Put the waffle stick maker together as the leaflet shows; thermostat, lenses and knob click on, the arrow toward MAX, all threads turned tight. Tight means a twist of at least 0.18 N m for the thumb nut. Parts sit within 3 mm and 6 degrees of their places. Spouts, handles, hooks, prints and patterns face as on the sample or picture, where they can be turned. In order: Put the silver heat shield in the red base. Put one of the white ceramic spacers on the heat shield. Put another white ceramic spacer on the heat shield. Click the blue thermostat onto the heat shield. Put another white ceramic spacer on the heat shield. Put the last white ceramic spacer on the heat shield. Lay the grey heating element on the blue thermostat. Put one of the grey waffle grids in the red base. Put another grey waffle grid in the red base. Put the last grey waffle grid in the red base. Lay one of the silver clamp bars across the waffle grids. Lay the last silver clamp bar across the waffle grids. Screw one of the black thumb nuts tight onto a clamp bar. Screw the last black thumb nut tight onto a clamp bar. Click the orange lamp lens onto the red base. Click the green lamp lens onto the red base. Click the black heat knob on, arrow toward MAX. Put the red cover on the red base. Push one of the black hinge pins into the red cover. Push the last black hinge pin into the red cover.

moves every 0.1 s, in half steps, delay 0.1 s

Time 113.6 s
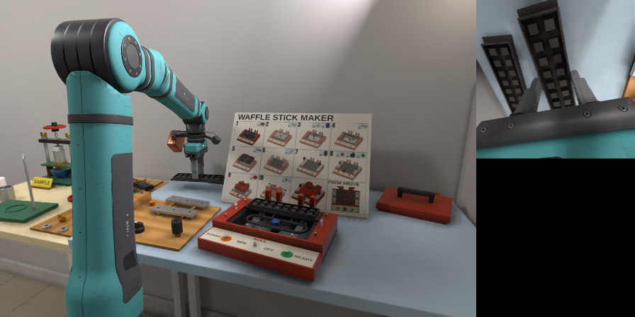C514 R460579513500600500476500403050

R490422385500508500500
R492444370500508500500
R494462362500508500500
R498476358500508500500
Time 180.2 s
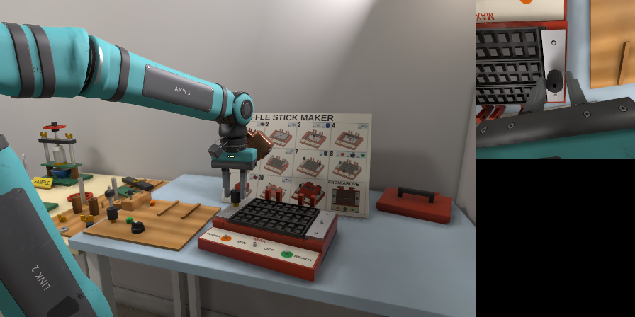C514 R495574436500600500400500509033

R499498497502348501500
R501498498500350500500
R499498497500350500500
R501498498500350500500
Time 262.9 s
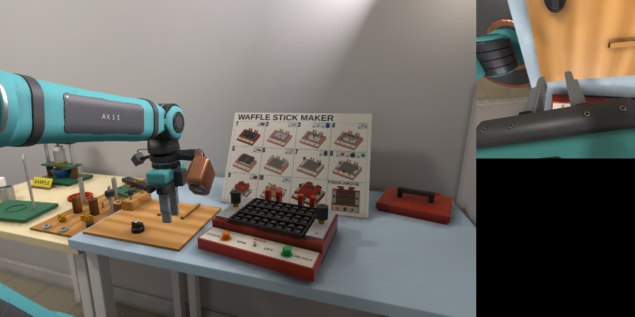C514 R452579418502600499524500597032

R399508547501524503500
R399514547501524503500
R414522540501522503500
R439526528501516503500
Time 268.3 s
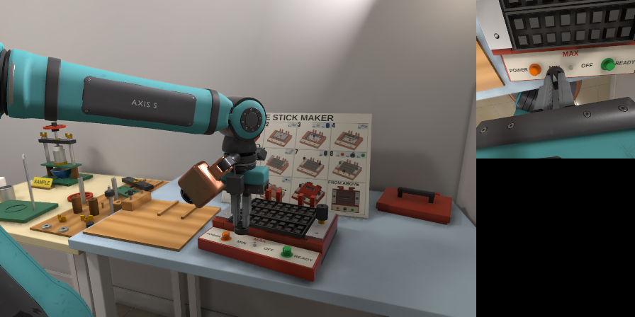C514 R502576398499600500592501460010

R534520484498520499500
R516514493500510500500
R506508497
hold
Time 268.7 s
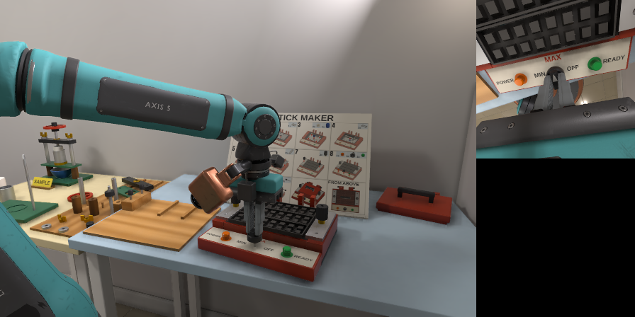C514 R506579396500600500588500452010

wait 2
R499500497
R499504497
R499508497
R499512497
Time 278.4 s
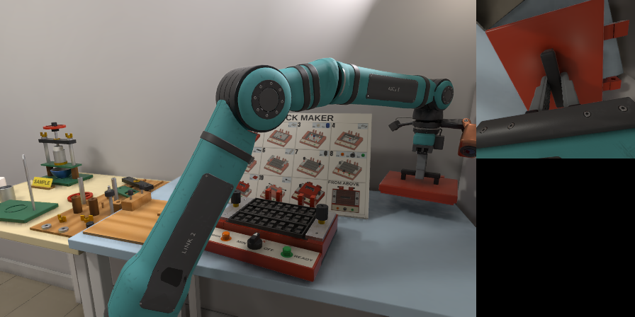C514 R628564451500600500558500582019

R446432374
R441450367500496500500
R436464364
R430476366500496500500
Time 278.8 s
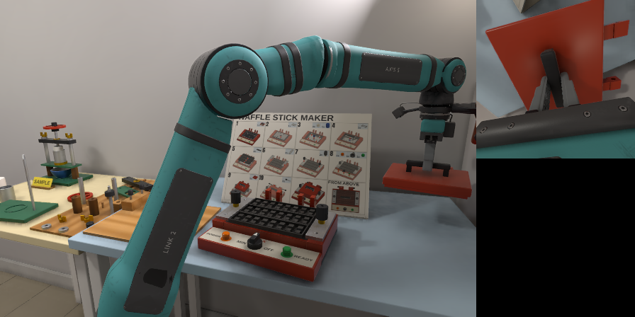C514 R619556431500600500556500583019

R422484368
R413490372500496500500
R401492382
R391494392
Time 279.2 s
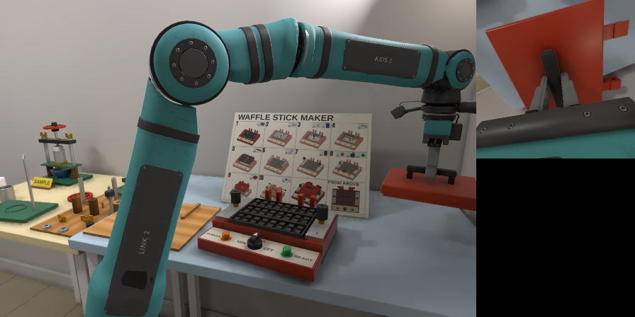C514 R607555411500600501554499584019

R377494412500496500500
R365492430
R355492457
R350492482500496500500
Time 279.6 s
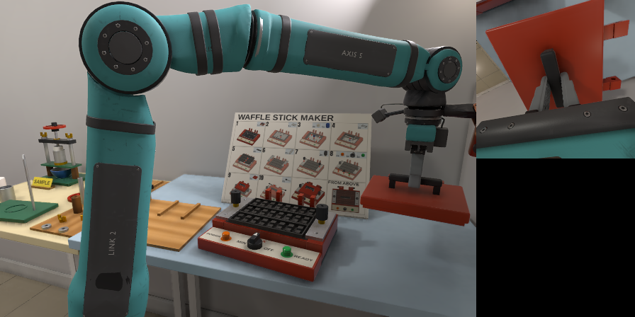C514 R586555398500600501553499585019

R349494506
R350494524499496502500
R351494539
R354496550500496500500
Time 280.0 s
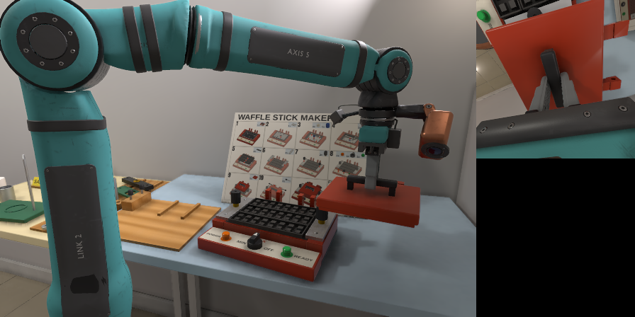C514 R563555401500600500552500586019

R358498559500496500500
R361502565
R365506572500496500500
R368514574502496501500
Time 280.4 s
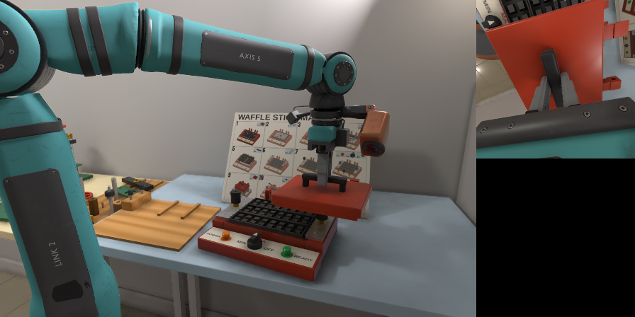C514 R541556410500600500550500587019

R377524569502496501500
R393534562
R423540544
R453538527500498500500
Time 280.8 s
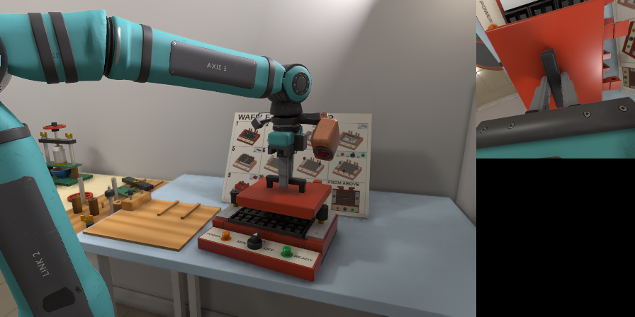C514 R523561421501600500549500587019

R479526513
hold
hold
hold
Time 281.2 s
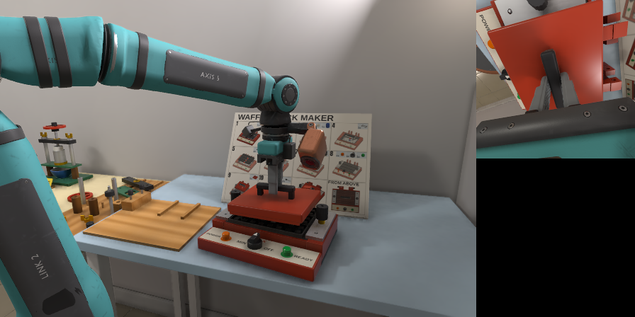C514 R521565422500600500548500588019

hold
R499494497502500501500
R499496497503500504500
R501498498504500505500
R500504500504500505500
R500506500504500505500
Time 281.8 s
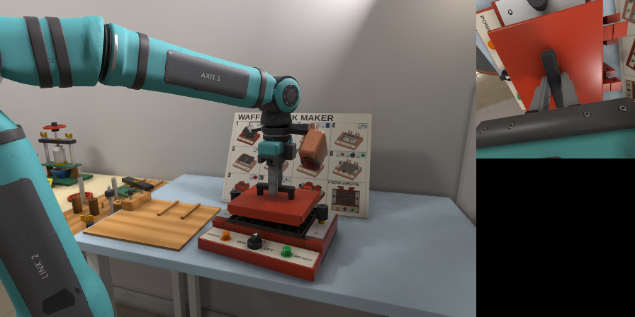C514 R521565422498600501548500588019

R498510499
R498510499
R499510497
R499508497
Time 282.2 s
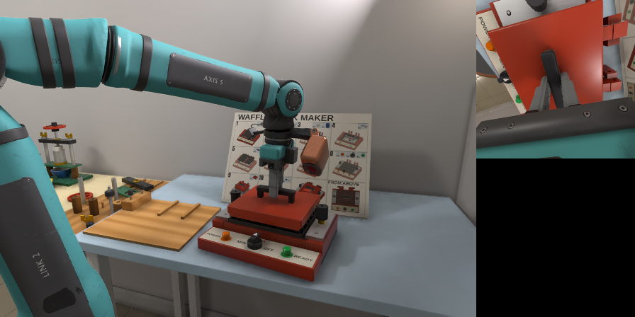C514 R521568422497600503548499588019

R499508497
R498508499
R498508499
hold
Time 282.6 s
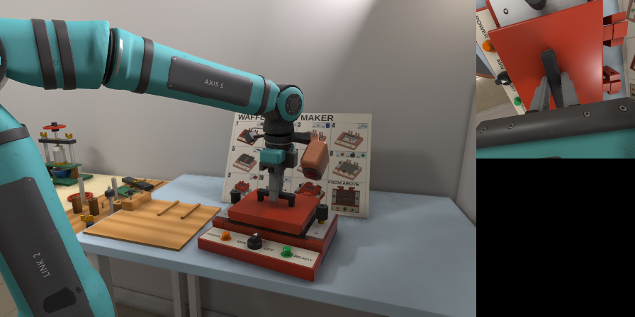C514 R521570422497600503548499588019

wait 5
R499496497
hold
hold
R498500499502500501510
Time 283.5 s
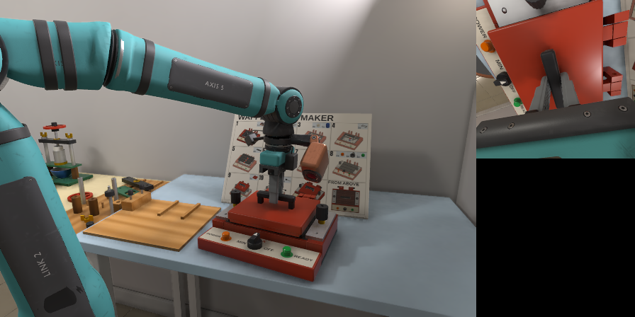C514 R521571422497600502548500588019

R498500499502500501507
hold
hold
hold
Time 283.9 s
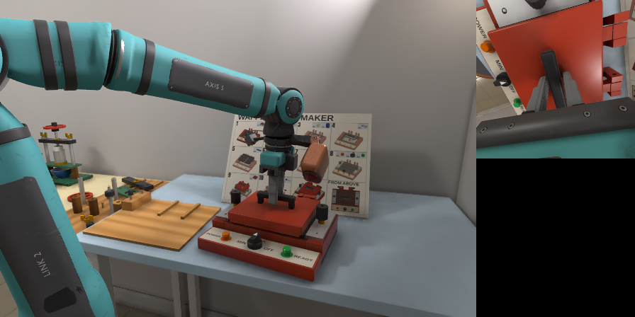C514 R521571422496600503548500588026

hold
R498486499
R498472499
R491460504499496497500
R479456509497490494500
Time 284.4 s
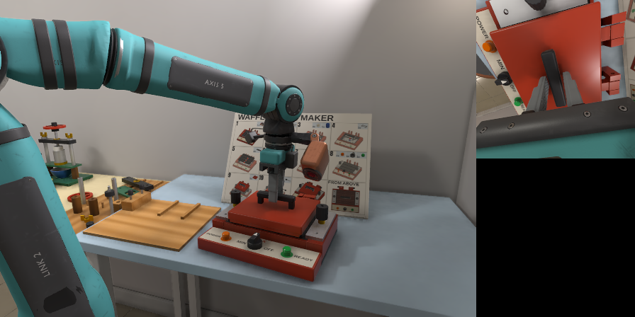C514 R521568423496600503548499588026

R453464522495478488500
R431474535493470484500
R410484544493462480500
R399488551494458478500
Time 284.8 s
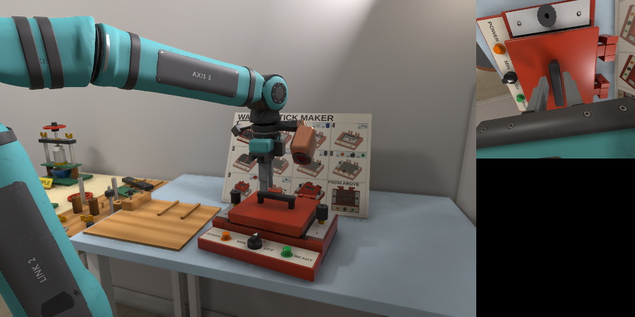C514 R512564427504600499535500594026

R395492554495456477500
R394496556496454477506
R393498558497454476500
R392498559499454477500
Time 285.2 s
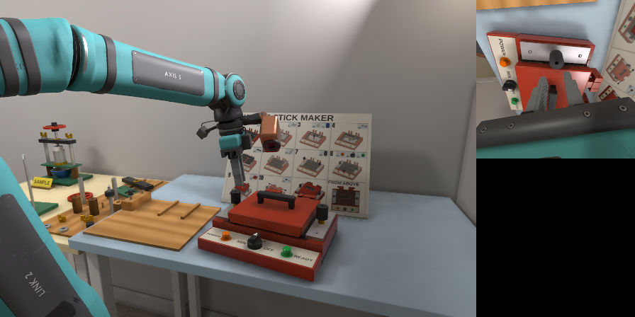C514 R495563436518598498511500599032

R392498559502454476500
R392498559502454476500
R393498562504454477500
R392498564506454476500
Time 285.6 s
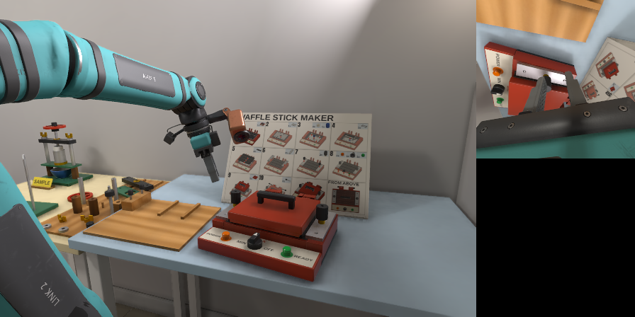C514 R478563446532595504486500599032

R392498564508456477500
R390496563510456478500
R389496565510454478500
R388496566512454479500
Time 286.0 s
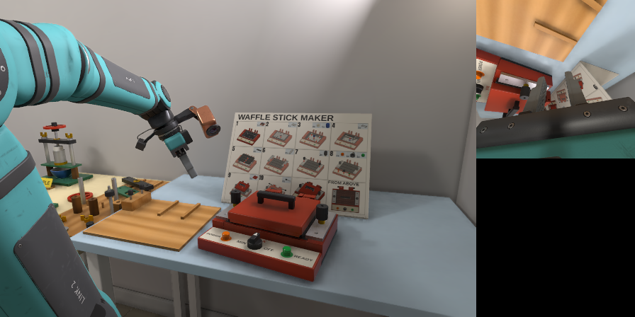C514 R461562456542589517462500593032

R388498566513454480500
R386498565513454480500
R385500567515454481500
R385504567517454482500
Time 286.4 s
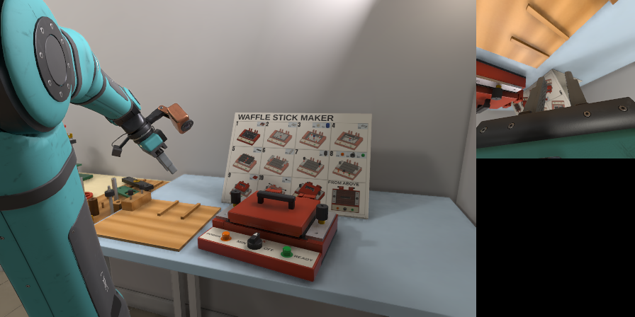C514 R443562467546582533441501580032

R385512567519454483500
R390524563518454485500
R401540555518456485500
R418552546517460489500
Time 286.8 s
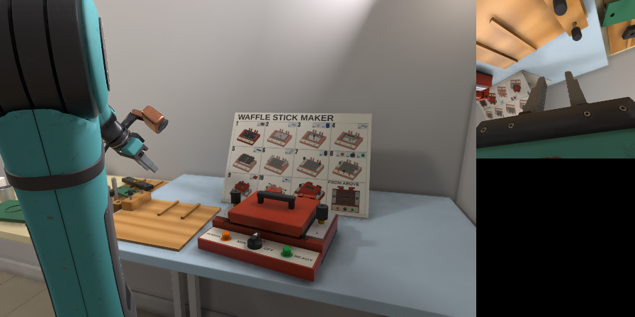C514 R426565477543574552423501564032

R444554531514468492500
R470546518509478496500
R488530505505488498500
hold
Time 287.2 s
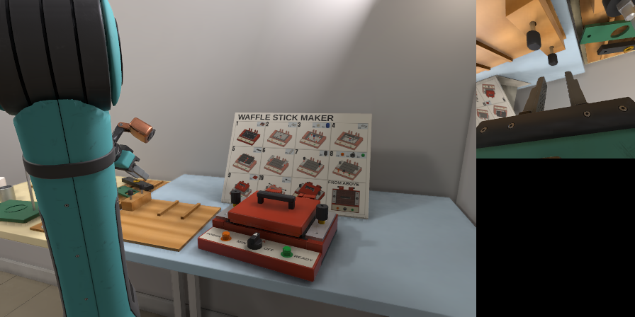C514 R419573481538569562415500552032

hold
hold
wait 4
R502496501
hold
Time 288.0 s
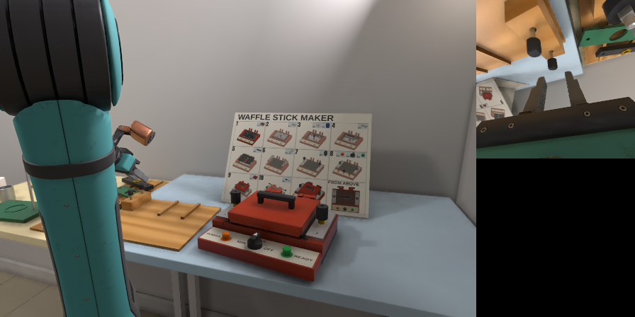C514 R419573481537568563414500551032

hold
R501498498
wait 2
R499510497
R501522498
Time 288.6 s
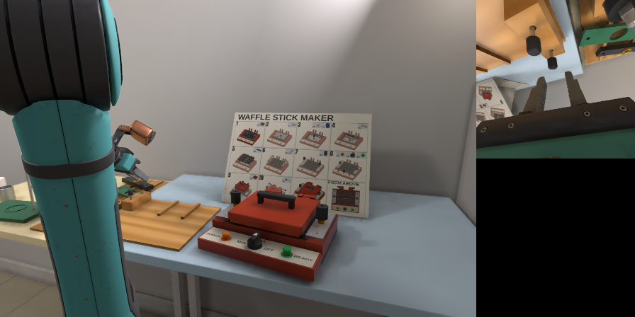C514 R419573482537568563414500551032

R501532498
R501534498
R499524497
R499514497
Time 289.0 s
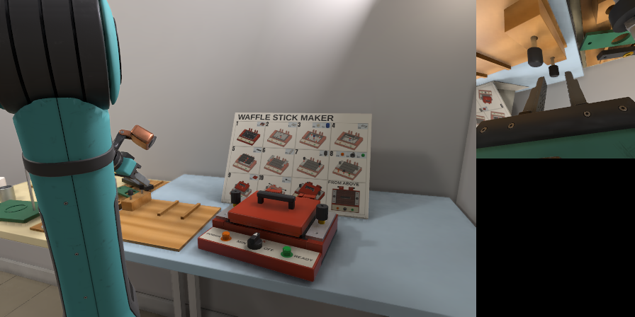C514 R419578481537568563414500551032

hold
hold
hold
R501498498500500500468
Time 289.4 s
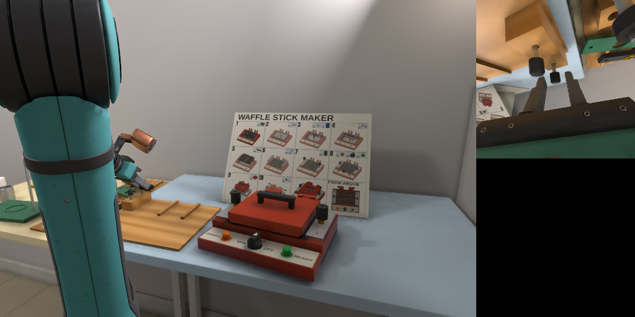C514 R419580481537568563414500551032

hold
hold
R501498498
hold
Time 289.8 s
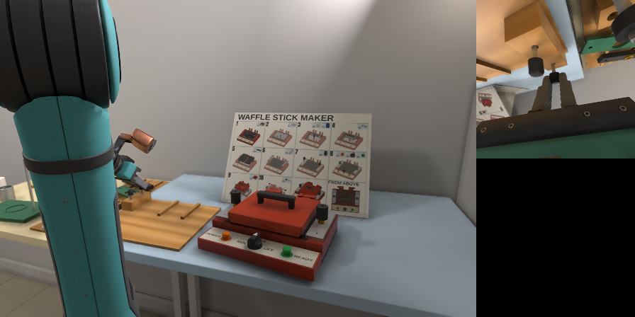C514 R419579482537569563414500551014

hold
R501484498
R501468498
R505444496497504501500
R514426492494508503500
R546424479486518508500
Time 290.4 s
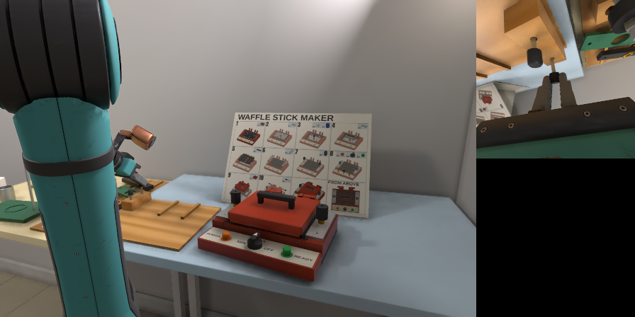C514 R419575481537569562414500552014

R578434465479526513500
R606452456475532520500
R619470449474534522500
R627484447473536524500
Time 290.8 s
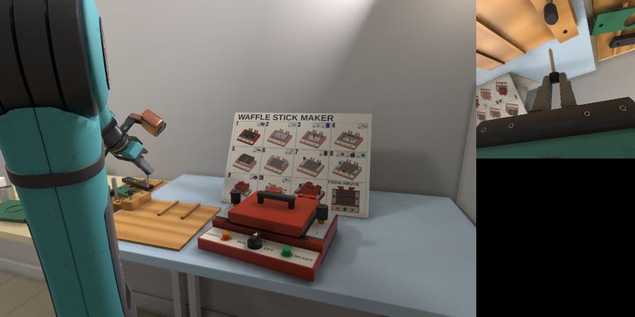C514 R431565477539578549422499563014

R628494445473536524500
R630500446474538527500
R628502445476538528500
R627500447477536529500
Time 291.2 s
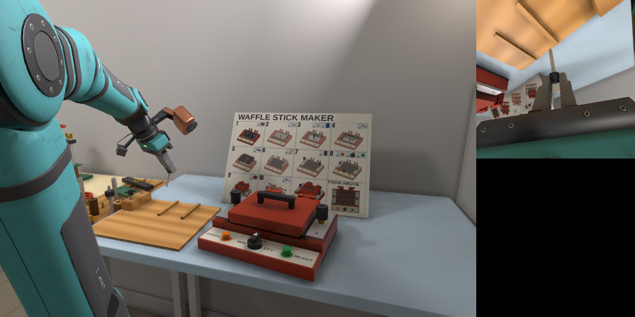C514 R451564469534589529436499577014

R625502448478536527500
R622502448480536528500
R621502450482536529500
R621500450484536530500
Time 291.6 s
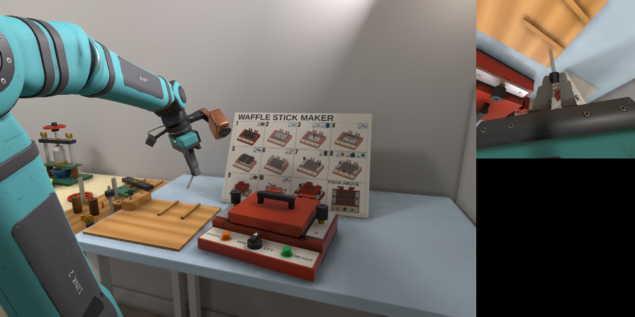C514 R471564461523597513452499588014

R621500450485534531500
R621500450487534532500
R623500451489536533500
R625498452491536534500
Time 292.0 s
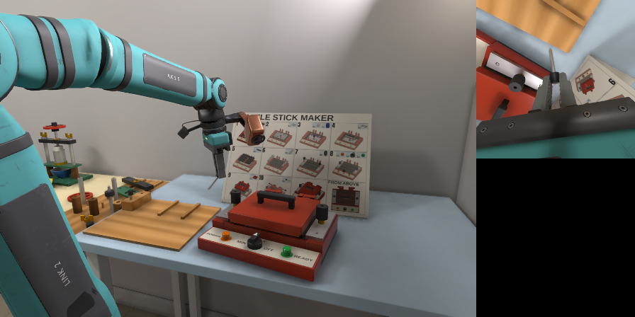C514 R490565453506600503470499595014

R625498452491536536500
R626498453494536536500
R625500455494536536500
R625500455496536537500
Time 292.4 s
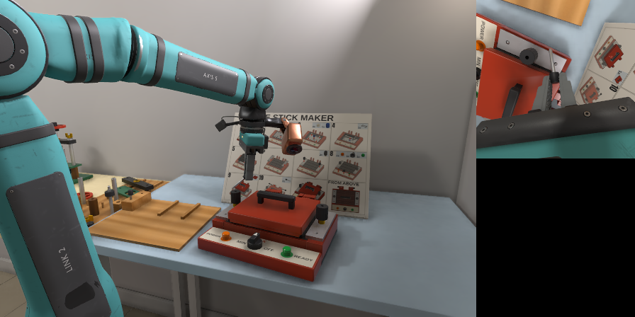C514 R510564446486599500489499599014

R624498457498536538500
R624498457500536537500
R624496457503536536500
R623500458503536536500
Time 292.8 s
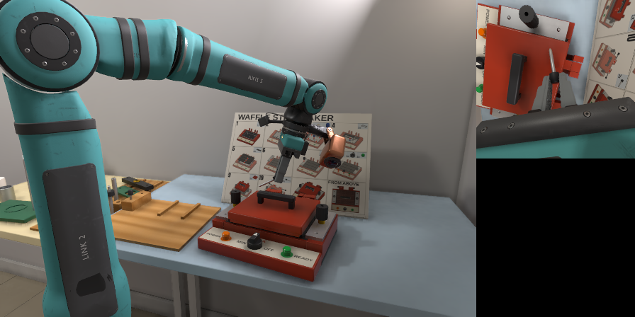C514 R527564440469595503507499600014

R624502461506536535500
R621514462508536536500
R618528464510536535500
R601548469511534534500
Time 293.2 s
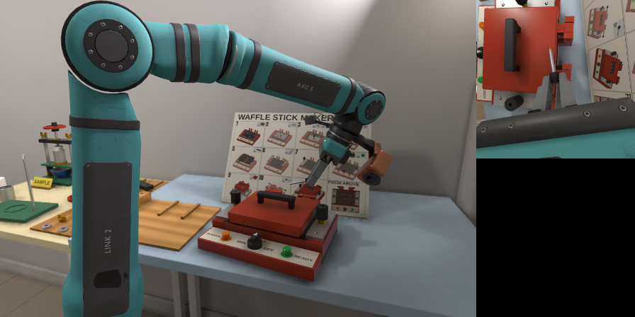C514 R549565434450585515529500596014

R580566475513532530500
R552566485513526523500
R527558492507518516500
R508536498504510509500
